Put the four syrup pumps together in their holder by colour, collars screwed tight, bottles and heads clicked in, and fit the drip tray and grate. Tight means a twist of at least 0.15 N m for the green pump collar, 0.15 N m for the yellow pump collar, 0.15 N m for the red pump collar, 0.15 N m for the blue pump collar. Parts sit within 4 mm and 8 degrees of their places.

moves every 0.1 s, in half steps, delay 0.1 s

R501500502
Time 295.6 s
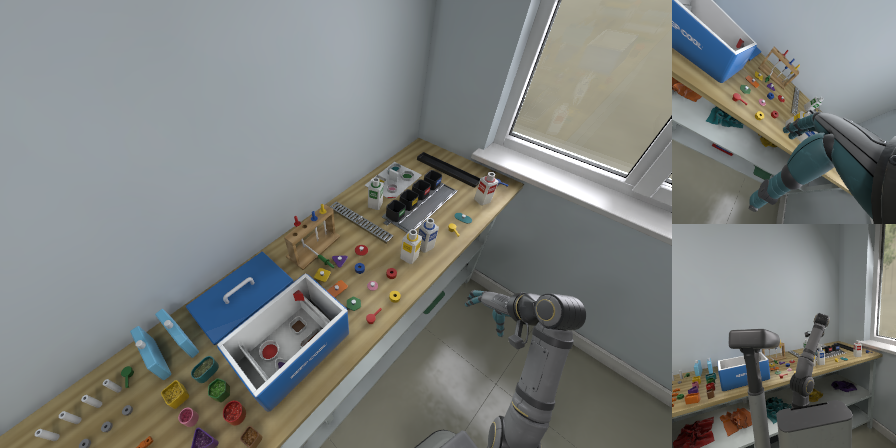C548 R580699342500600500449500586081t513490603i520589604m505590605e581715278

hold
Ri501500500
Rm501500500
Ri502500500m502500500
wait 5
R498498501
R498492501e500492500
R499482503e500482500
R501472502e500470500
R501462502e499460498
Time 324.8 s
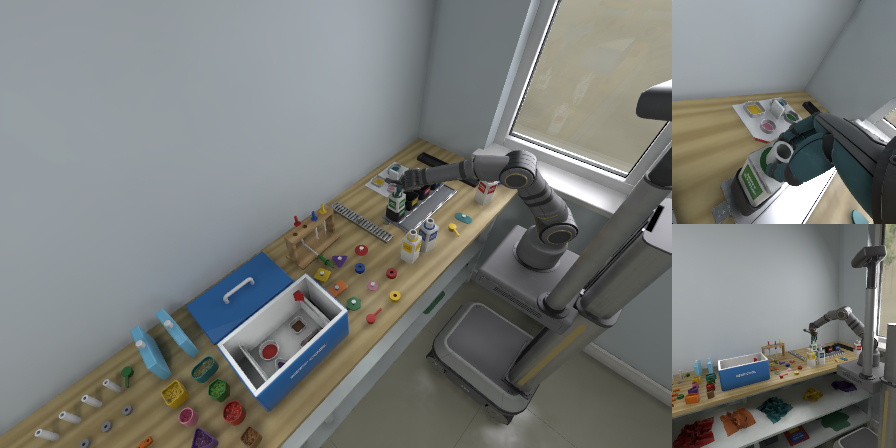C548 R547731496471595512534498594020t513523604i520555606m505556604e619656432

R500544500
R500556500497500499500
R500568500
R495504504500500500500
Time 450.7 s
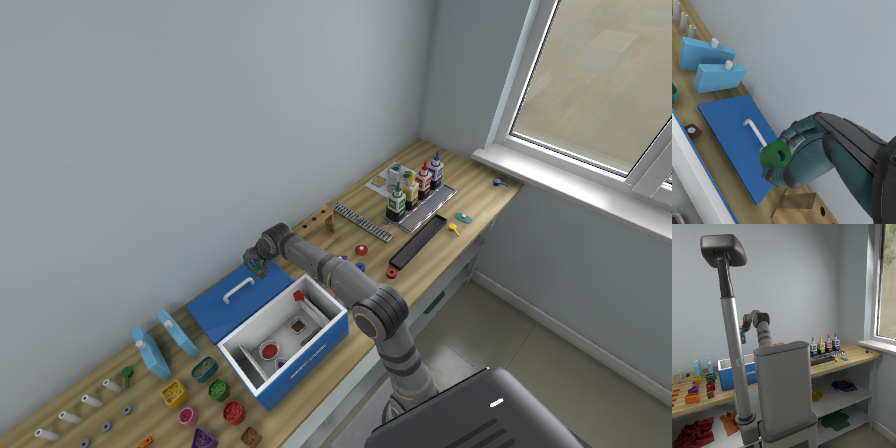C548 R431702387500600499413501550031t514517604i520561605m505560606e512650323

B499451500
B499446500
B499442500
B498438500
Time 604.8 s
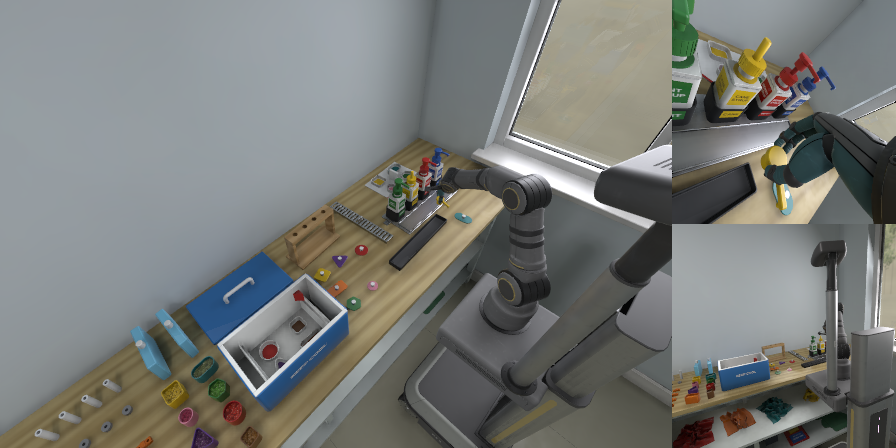C548 R587731488500600500520500598026t513520604i520557606m506559605e607646396

R430412567500476500500m500495498
R431414569500476500500
R431416569500476500500
R429420570500476500500t502513497
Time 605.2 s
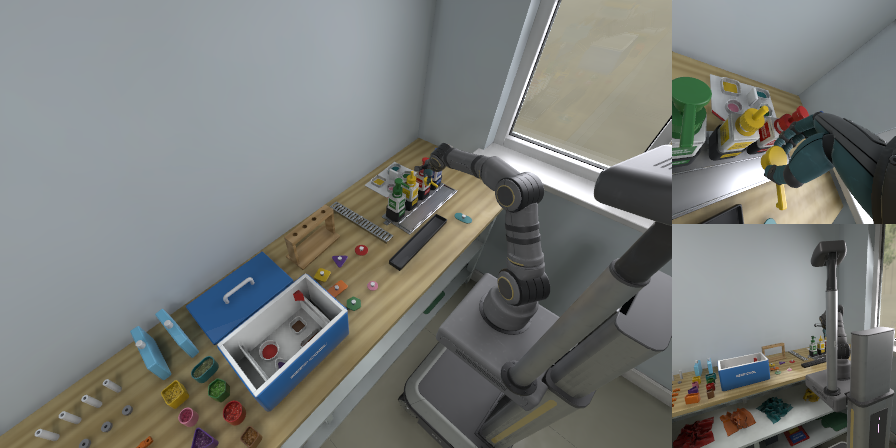C548 R575716500500600500506500600025t513520604i520557605m506558605e607650402

R438442561501476502500
R453476549501480502500m499494499
R471500531501486502500
hold
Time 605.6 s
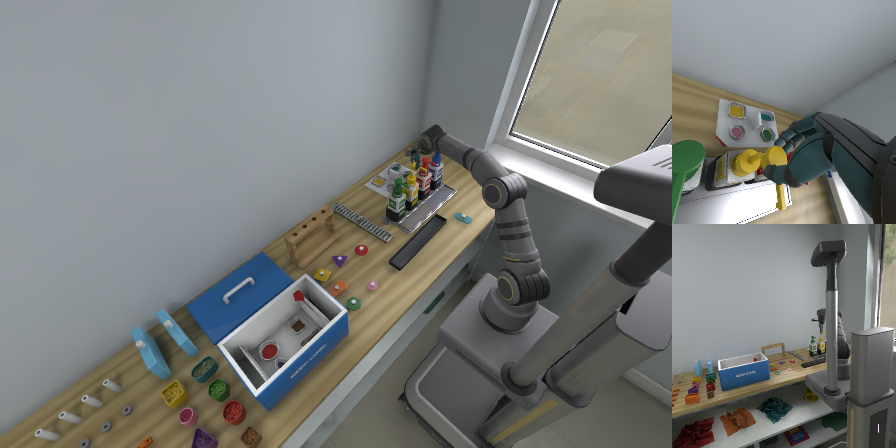C548 R565707510500600499492501600025t513520604i520557605m505558605e603658413

hold
hold
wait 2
R499510503501502497500
R497520503502502495500
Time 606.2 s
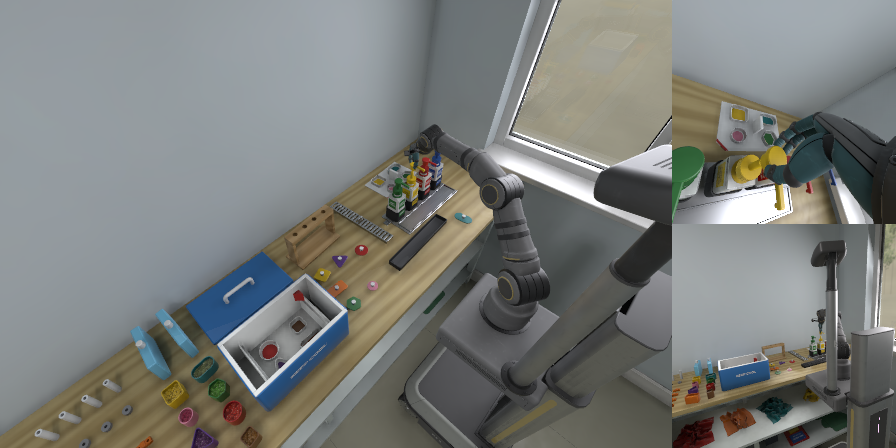C548 R564708511500600499491501600025t513520604i520557605m505558605e603660415

R495528504
R497526503501502497500
R501518502
hold
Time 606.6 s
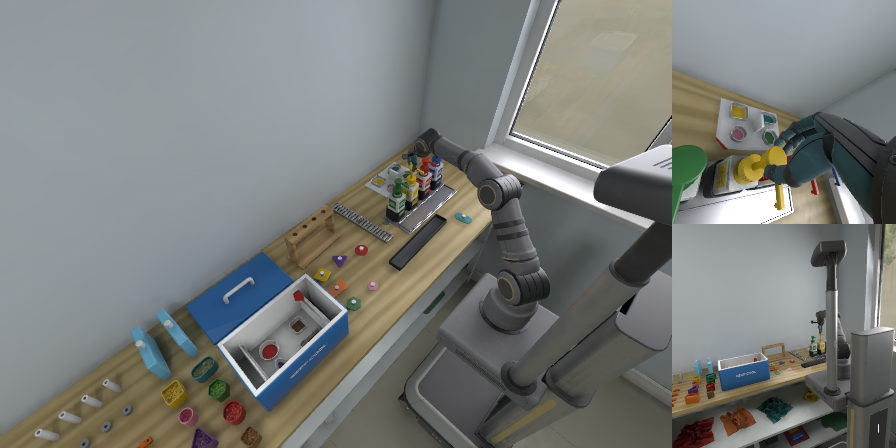C548 R563712512502600500492500600025t513520604i520557605m505558605e602661415

hold
hold
R500512500t501524493i498488497m500490496
R500518500t503536484i497481493m500484492
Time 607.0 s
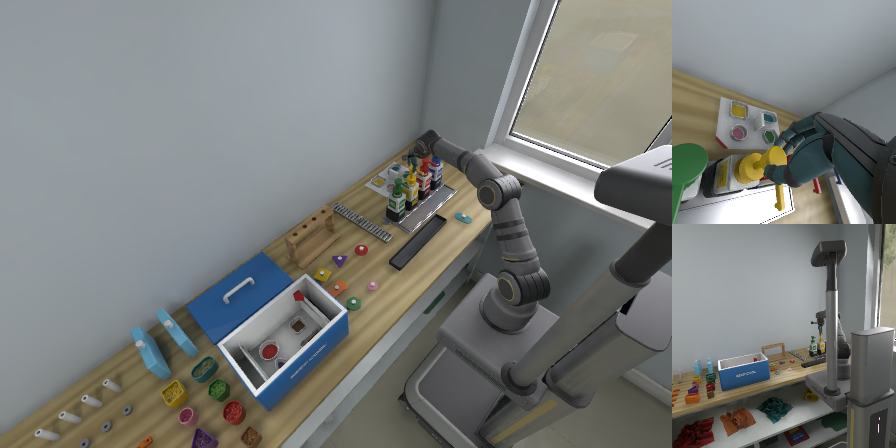C548 R563712512502600500492500600025t513520604i520557605m505558605e601661415

R500524500t504539481i497480492m500482491
R501528502t505540481i497479492m500481492
R501532502
R501536502
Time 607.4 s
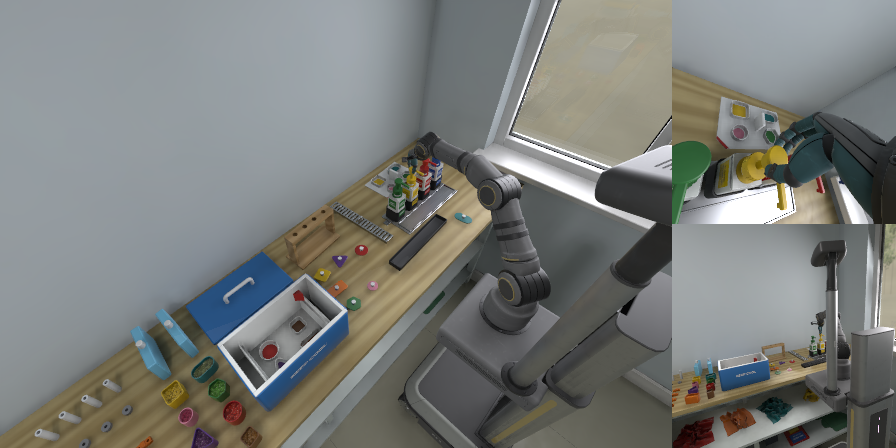C548 R563714511502600501492499600024t513520604i520556605m506557604e601661415

Rt505540480m498482492
hold
R501514502
R501504502
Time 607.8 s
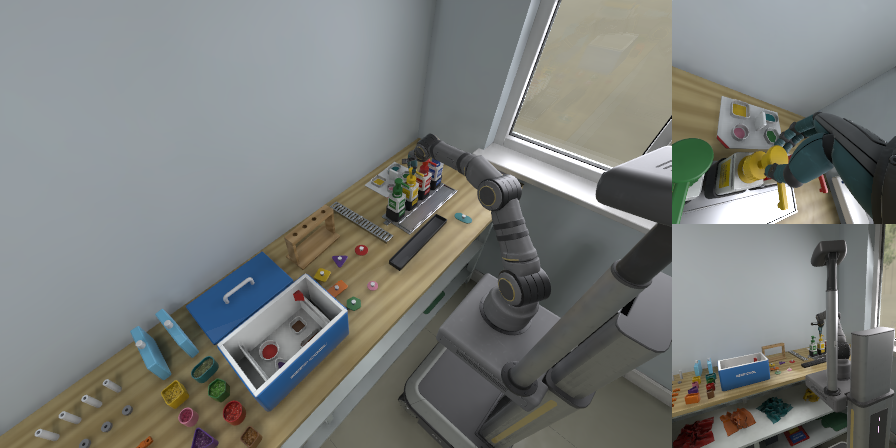C548 R563715511502600502492498600023t513520604i520556605m506557604e601661415

R501502502
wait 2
R501504502
hold
Rt503532487i498484495m498486495
Rt501511498i499495499m499495499
R501506502t500499500i500501500m501500500
Rt500499500i500501500m501501500
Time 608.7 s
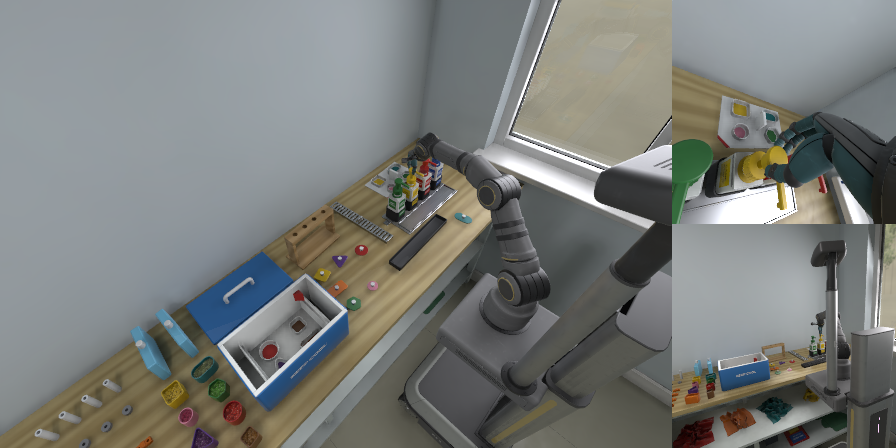C548 R563715511502600501492500600024t513520605i520556605m505557605e601661415

R503500501t500499500i500502500m501502500
R508480493500498500500t500499500i500502500m500503500
R520456481499494503500t500494499i499506500m500506500
R547450455500484515500t500490499i499512499m500511500e566446454
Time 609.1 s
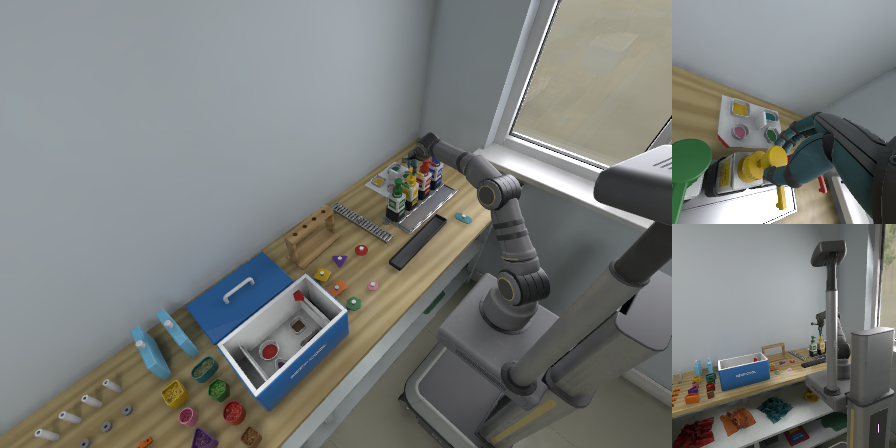C548 R564715511502600500492500600030t513517605i520559605m506560605e602661415

R570462429498474527500t500487499i499517499m500515500e595430430
R579486406497466529500t500487500i500515500m499515500
R565510394496462523500t500492500i500508500m499509500
R532544397498462512500m499503500
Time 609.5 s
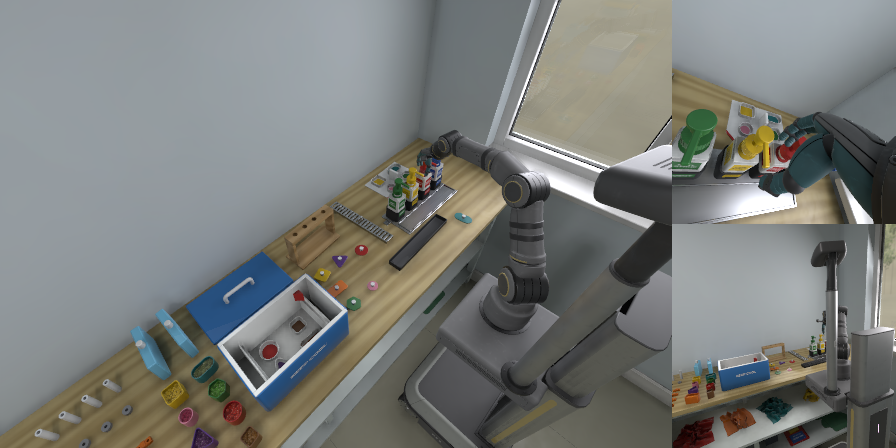C548 R573708501490599499479499598057t512505604i519575605m506574605e615650404

R500570403501462504500
R475590411503464497500
R466596415505464491500
R462598416508466488500
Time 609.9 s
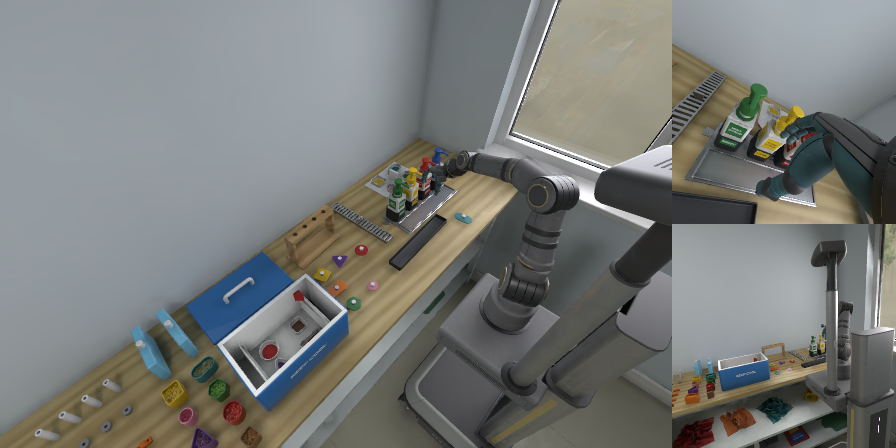C548 R576718483486599497457497590064t512501604i520577605m505578605e621645394

R460598417510466487500
R461598419511466489500
R462594422509468490500
R470582437506474493500
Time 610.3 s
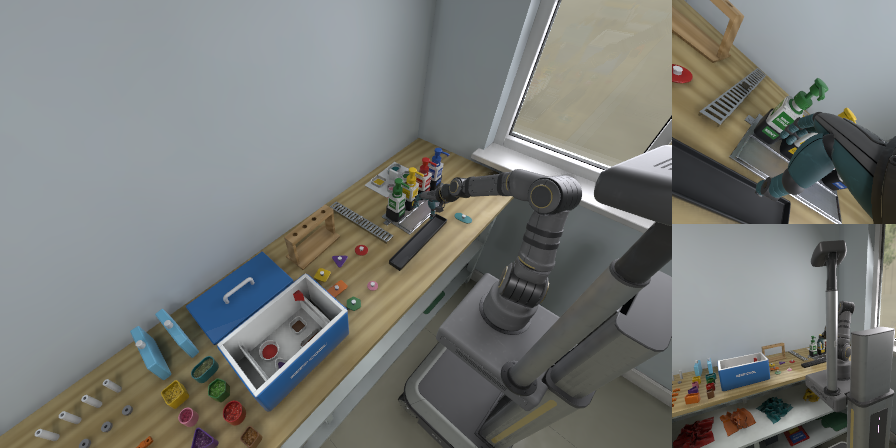C548 R569736468494600501439495579064t512501604i520577605m505578605e623645394

R477564453503480497500
R487540473502488499500
hold
hold
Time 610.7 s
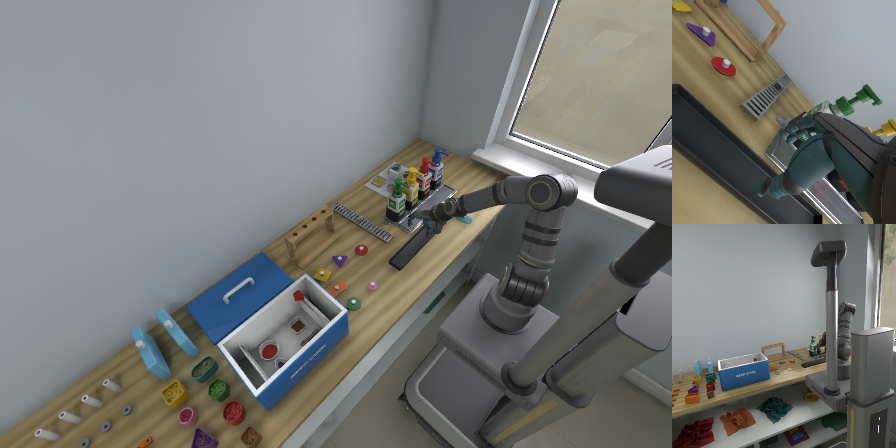C548 R565748459496600503429495570064t512501604i520577605m505578605e624648399

hold
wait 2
R507520497
R515540494
R515552494
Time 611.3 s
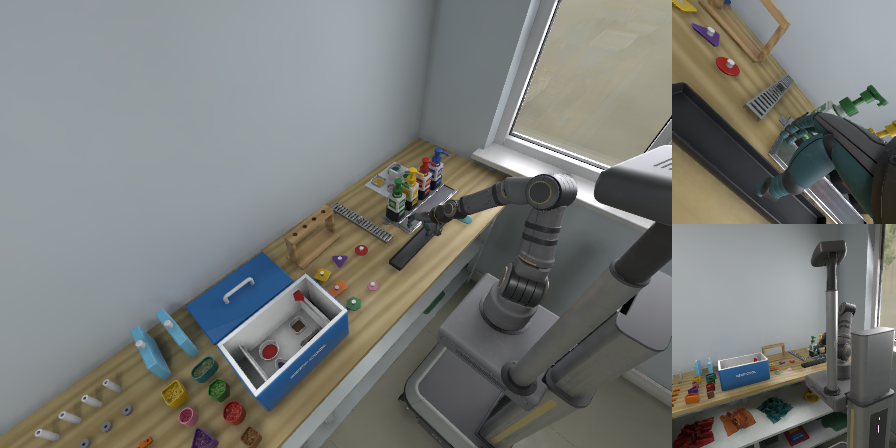C548 R565749459496600504428495569064t512501604i520577605m505578605e624648400

R509550496
R504544499
R500538500
R499524503
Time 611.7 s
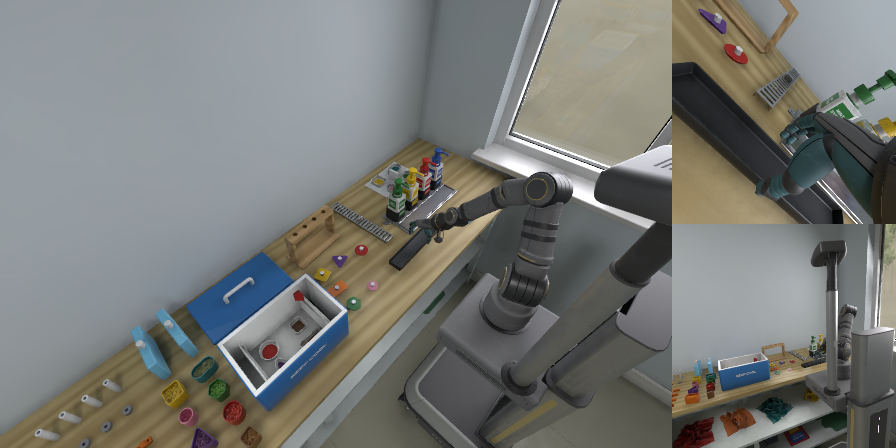C548 R567758458496600504428495569064t512501604i520577605m505578605e626653406

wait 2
R500500500
hold
Rt500505500i500496500m500497500
Rt500507500i500494500m500495500
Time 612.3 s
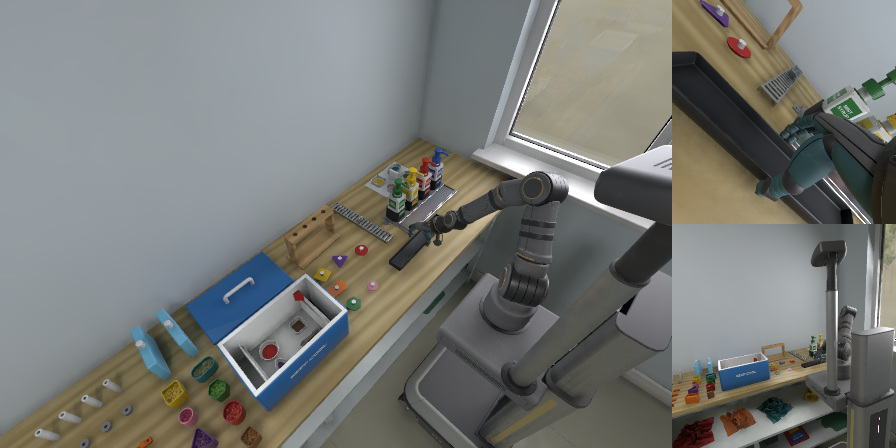C548 R567761458496600504428495570064t512501604i520577605m505578605e626654408

Ri501494500m500495500
Rt500506500i501494500m500495500
Rt500501500i500499500m500495500
Rt500502500i500499500m501500500
Rt500507500i499497500m500499500
